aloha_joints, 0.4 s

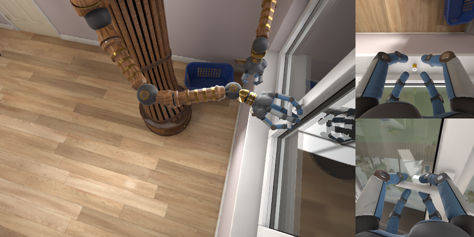R joints 0 64 -70 71 -21 -34 30, 958 292 451, 87 50 2, -37 63 69, 49, tips 0 -39 180, 29 0 179, 0 29 179, -29 0 179. L joints 73 95 -112 116 -103 68 -134, 585 448 170, 8 8 -99, -100 1 -8, 54, tips 0 37 179, 37 0 179, 0 -37 178, -37 0 179. Torso joints 593. Camera 1035 -262 1247, -38 14 -91, 48 87 -6
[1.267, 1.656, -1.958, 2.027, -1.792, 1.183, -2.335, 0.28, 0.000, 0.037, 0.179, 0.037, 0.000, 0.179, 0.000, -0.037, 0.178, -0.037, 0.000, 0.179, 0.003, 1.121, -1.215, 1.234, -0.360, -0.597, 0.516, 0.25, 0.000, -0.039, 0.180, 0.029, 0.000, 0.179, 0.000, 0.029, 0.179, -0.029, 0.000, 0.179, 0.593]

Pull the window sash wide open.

[1.262, 1.655, -1.959, 2.020, -1.791, 1.183, -2.338, 0.28, 0.000, 0.037, 0.179, 0.038, 0.000, 0.179, 0.000, -0.037, 0.178, -0.037, 0.000, 0.179, -0.024, 1.120, -1.205, 1.180, -0.360, -0.572, 0.531, 0.07, 0.000, -0.027, 0.176, 0.012, 0.000, 0.174, 0.000, 0.012, 0.174, -0.012, 0.000, 0.174, 0.593]
